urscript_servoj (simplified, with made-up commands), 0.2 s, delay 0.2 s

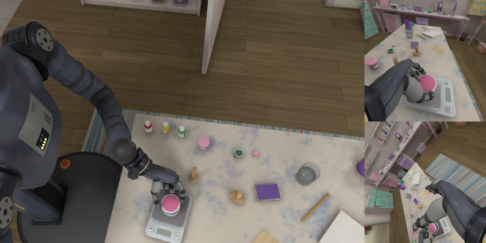R joints 0 51 43 135 -104 85 -74, 436 -340 373, 53 79 -30, 66 -61 -43, 96, tips 15 -12 123, 21 106 124, 4 106 125, -13 107 122, -28 104 102. L joints 21 10 -60 112 -8 -70 93, 444 -119 73, 14 -64 -75, -98 -21 0, 35, tips 15 -12 124, 15 -80 125, 6 -45 63, -10 -42 56, -22 -42 51. Torso joints 539. Camera 473 -380 1038, 1 50 -87, 100 -2 0
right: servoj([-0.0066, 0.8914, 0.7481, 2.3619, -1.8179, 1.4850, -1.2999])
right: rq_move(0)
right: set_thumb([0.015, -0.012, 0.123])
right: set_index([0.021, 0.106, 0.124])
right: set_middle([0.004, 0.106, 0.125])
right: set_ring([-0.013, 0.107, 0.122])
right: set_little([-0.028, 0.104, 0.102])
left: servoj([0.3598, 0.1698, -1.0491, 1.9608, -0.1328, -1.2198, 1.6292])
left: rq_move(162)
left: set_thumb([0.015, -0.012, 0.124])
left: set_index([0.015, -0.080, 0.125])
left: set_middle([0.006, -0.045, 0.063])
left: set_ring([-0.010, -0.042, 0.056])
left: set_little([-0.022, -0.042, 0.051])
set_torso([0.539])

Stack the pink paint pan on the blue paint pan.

left: servoj([0.3554, 0.1733, -1.0488, 1.9552, -0.1342, -1.2093, 1.6299])
left: rq_move(202)
left: set_thumb([0.016, -0.028, 0.122])
left: set_index([0.016, -0.065, 0.124])
